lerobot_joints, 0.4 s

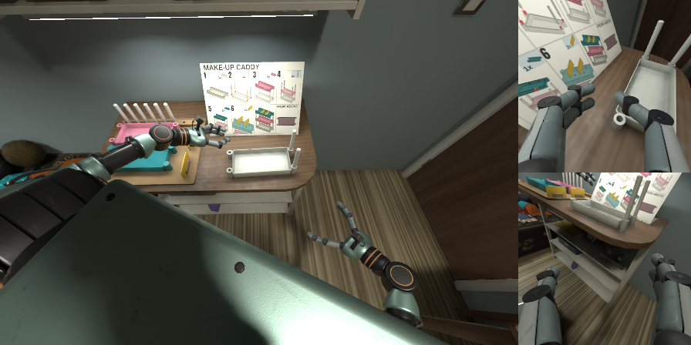R joints -24 12 108 81 -57 -9, 388 -102 35, 45 82 -34, 89 -40 23, 126, tips 0 -75 146, 12 74 147, -12 74 147. L joints -19 59 99 113 -27 24, 519 374 110, 73 -49 -47, -56 -83 -1, 27, tips 0 23 146, 12 -22 147, -12 -22 147. Torso joints 711. Base. Camera 115 22 677, 47 23 -86, 43 -90 -1
{"right_j1.pos": -24.2, "right_j2.pos": 12.2, "right_j3.pos": 108.2, "right_j4.pos": 81.1, "right_j5.pos": -57.0, "right_j6.pos": -8.6, "right_grip.pos": 100, "right_thumb_x.pos": 0.0, "right_thumb_y.pos": -74.9, "right_thumb_z.pos": 145.6, "right_index_x.pos": 11.5, "right_index_y.pos": 73.6, "right_index_z.pos": 146.7, "right_middle_x.pos": -11.5, "right_middle_y.pos": 73.6, "right_middle_z.pos": 146.7, "left_j1.pos": -19.4, "left_j2.pos": 58.7, "left_j3.pos": 99.4, "left_j4.pos": 112.7, "left_j5.pos": -27.2, "left_j6.pos": 23.7, "left_grip.pos": 22, "left_thumb_x.pos": 0.0, "left_thumb_y.pos": 22.9, "left_thumb_z.pos": 145.6, "left_index_x.pos": 11.5, "left_index_y.pos": -21.6, "left_index_z.pos": 147.1, "left_middle_x.pos": -11.5, "left_middle_y.pos": -21.8, "left_middle_z.pos": 146.7, "t1.pos": 711.4, "forward.pos": 0.0, "left.pos": 0.0, "turn_left.pos": 0.0}

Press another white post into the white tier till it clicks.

{"right_j1.pos": -24.2, "right_j2.pos": 12.2, "right_j3.pos": 108.2, "right_j4.pos": 81.2, "right_j5.pos": -57.0, "right_j6.pos": -8.6, "right_grip.pos": 100, "right_thumb_x.pos": 0.0, "right_thumb_y.pos": -74.9, "right_thumb_z.pos": 145.6, "right_index_x.pos": 11.5, "right_index_y.pos": 73.6, "right_index_z.pos": 146.8, "right_middle_x.pos": -11.5, "right_middle_y.pos": 73.6, "right_middle_z.pos": 146.8, "left_j1.pos": -19.4, "left_j2.pos": 58.7, "left_j3.pos": 99.4, "left_j4.pos": 112.6, "left_j5.pos": -27.2, "left_j6.pos": 23.8, "left_grip.pos": 22, "left_thumb_x.pos": 0.0, "left_thumb_y.pos": 23.2, "left_thumb_z.pos": 145.6, "left_index_x.pos": 11.5, "left_index_y.pos": -21.5, "left_index_z.pos": 147.1, "left_middle_x.pos": -11.5, "left_middle_y.pos": -22.2, "left_middle_z.pos": 147.0, "t1.pos": 711.4, "forward.pos": -25.7, "left.pos": 85.3, "turn_left.pos": 0.9}
